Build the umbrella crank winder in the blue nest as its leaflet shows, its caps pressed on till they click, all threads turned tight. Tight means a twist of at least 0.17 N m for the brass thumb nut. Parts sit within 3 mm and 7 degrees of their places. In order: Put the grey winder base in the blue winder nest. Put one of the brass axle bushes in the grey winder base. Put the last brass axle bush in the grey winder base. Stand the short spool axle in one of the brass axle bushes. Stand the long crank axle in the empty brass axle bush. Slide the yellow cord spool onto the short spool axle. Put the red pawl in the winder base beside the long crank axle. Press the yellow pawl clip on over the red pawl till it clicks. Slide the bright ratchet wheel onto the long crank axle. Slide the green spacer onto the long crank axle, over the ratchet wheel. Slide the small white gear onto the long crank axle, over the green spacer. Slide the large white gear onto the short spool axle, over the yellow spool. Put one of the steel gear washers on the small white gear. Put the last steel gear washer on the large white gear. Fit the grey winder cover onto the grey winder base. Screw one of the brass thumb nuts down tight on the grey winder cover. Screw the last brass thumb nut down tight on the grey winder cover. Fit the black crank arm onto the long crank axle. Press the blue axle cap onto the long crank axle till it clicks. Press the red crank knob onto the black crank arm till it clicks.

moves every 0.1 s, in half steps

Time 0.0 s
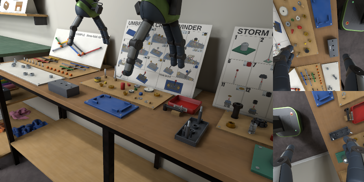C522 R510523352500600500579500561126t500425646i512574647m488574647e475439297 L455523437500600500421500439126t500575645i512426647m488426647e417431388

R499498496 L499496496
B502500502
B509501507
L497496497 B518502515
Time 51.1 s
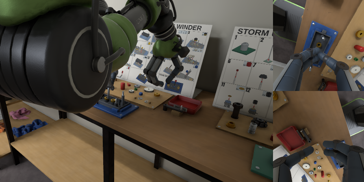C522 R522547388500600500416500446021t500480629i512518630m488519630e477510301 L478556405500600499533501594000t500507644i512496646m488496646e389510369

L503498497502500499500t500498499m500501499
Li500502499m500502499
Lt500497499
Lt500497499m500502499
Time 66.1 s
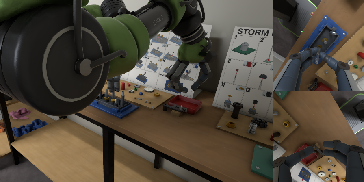C522 R538547377500600500406500465021t500480629i512518630m488519630e475510300 L483557402496600492506508600000t500509645i512491647m488496645e400510371

L497510499
L497510499
hold
L497504499
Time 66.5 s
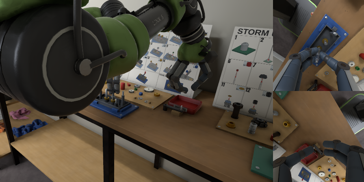C522 R538547377500600500406500465021t500480629i512518630m488519630e475510300 L483558402496600492506508599000t500509645i512491647m488496645e400510371

Lt500497499i500508496
L499500498
hold
hold
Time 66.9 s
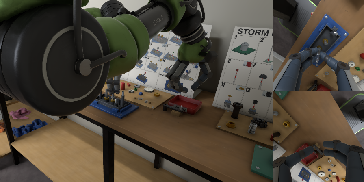C522 R538547377500600500406500465021t500480629i512518630m488519630e475510300 L483559402496600492506508599000t500509645i512492646m488496645e400510371

L497504499
L497510499
L497514499
L500512500
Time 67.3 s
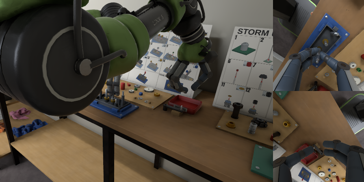C522 R538547377500600500406500465021t500480629i512518630m488519630e475510300 L483560402496600492506508599000t500509645i512492646m488496645e400510371

hold
hold
hold
hold
Lt500498499i500504498
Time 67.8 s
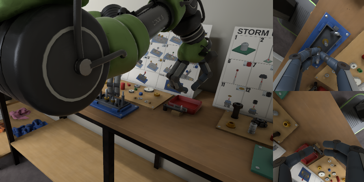C522 R538547377500600500406500465021t500480629i512518630m488519630e475510300 L483561402496600492506508599000t500509645i512492646m488496645e400510371

Lt500499500i500501500
Lt500502500i500499500m500498500
Lt500503500i500497500m500497500
Lt500504500i500496499m500495500
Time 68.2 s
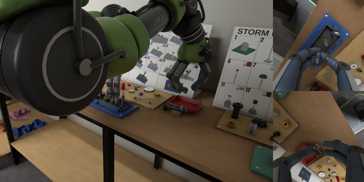C522 R538547377500600500406500465021t500480629i512518630m488519630e475510300 L483561402496600492506508599001t500511645i512490647m488495645e400510371

Lt500508500i500492500m500490501
Lt500516500i500485500m500481501
Lm500483501
Lt500509500m500488501
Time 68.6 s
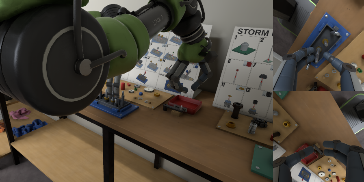C522 R538547377500600500406500465021t500480629i512518630m488519630e475510300 L483561402496600492506508599028t500524645i512478647m488480646e400510371

Lm500494501
Li500498500m500496501
Lm500496501
Lm500495501
hold
Lm500494501
L500500500
Lm500494502
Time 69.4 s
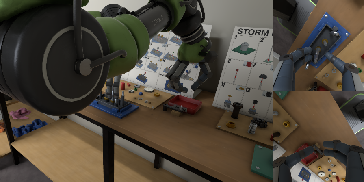C522 R538547377500600500406500465021t500480629i512518630m488519630e475510300 L483561403496600492506508600035t500527645i512474647m488475646e400510371

L500500500m500493502
L500492500
L499478498
L499462498
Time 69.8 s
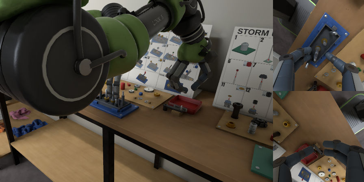C522 R538547377500600500406500465021t500480629i512518630m488519630e475510300 L483560403496600492506508599038t500527645i512474647m488471648e400510371

L499448498m500501499
L497440499m500504499
L498436501500502500500
L491446519502504499500
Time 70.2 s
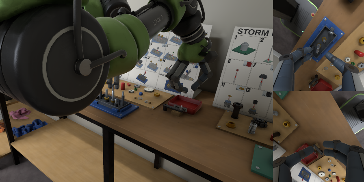C522 R538547377500600500406500465021t500480629i512518630m488519630e475510300 L483550403496600492506508599037t500527645i512474647m488472647e401509371

L477462552502508499500
L461478585502512499500
L451490607504514498500
L446496616504516498500
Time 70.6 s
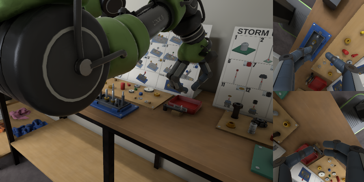C522 R538547377500600500406500465021t500480629i512518630m488519630e475510300 L478545415496600493512507599037t500527645i512474647m488473647e399510372

L443498619505516498500
L443498619505516498500
L445498618505514496500
L445500618505514496500
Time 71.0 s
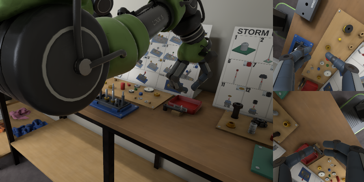C522 R538547377500600500406500465021t500480629i512518630m488519630e475510300 L469545436497600495522505597037t500527645i512474647m488473647e397510374

L445500618505514498500
L448506615505516498500
L449518608505516498500
L457542587505516498500
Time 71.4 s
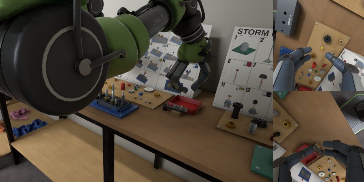C522 R538547377500600500406500465021t500480629i512518630m488519630e475510300 L460547456499600497531503595037t500527645i512474647m488473647e398509379

L472566556504516498500
L486576528504512498500
L495566509504510498500
L496546502
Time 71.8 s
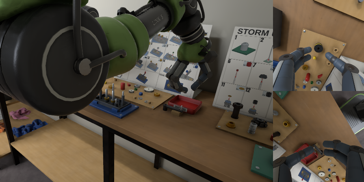C522 R538547377500600500406500465021t500480629i512518630m488519630e475510300 L456558464499600499539501592037t500527645i512474647m488473647e397509380

hold
L498508496
hold
hold
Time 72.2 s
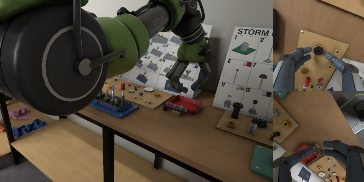C522 R538547377500600500406500465021t500480629i512518630m488519630e475510300 L456561464500600500540500592037t500527645i512474647m488473647e396509380

hold
L500510500
L500522500
L500530500
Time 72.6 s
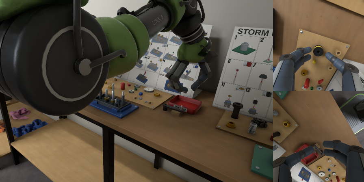C522 R538547377500600500406500465021t500480629i512518630m488519630e475510300 L456564464500600500540500592037t500527645i512474647m488473647e396509380

L500532500
L500528500
L500524500
L499514498
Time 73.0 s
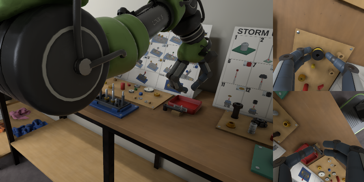C522 R538547377500600500406500465021t500480629i512518630m488519630e475510300 L456569464500600500540500592037t500527645i512474647m488473647e397509380

hold
hold
hold
Lt500497500i500504500m500505500
Lt500496500i500505500
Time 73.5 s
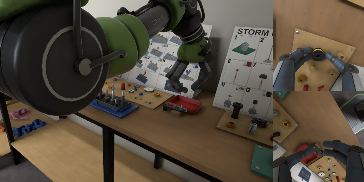C522 R538547377500600500406500465021t500480629i512518630m488519630e475510300 L456569464500600500540500592036t500527645i512474647m488474647e397509380

Lt500496500i500505500m500505500
Lt500496500i500505500m500506500
Lt500496500i500505500m500505500
Lt500496500i500505500m500506500
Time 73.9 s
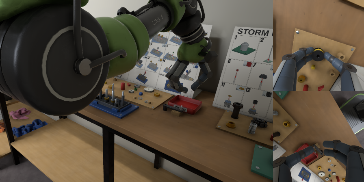C522 R538547377500600500406500465021t500480629i512518630m488519630e475510300 L456569464500600500540500592025t500522645i512480647m488480647e397509380

Lt500501500i500501500m500501500
Lt500497499i500502499m500504499
Lt500493498i500504498m500506498
Lt500490497i500506498m500507497
hold
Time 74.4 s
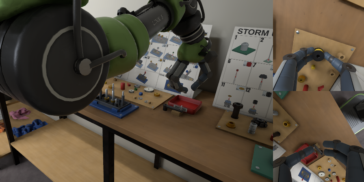C522 R538547377500600500406500465021t500480629i512518630m488519630e475510300 L456569464500600500540500592023t500521645i512481646m488481647e397509380

L499488498i500506498m500507497
L500474496
L508466473
L520464445
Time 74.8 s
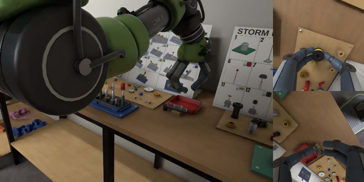C522 R538547377500600500406500465021t500480629i512518630m488519630e475510300 L457565462500600500540500592023t500521645i512481646m488481646e396509379

L531464416
L535466397
L540466388
L540468384
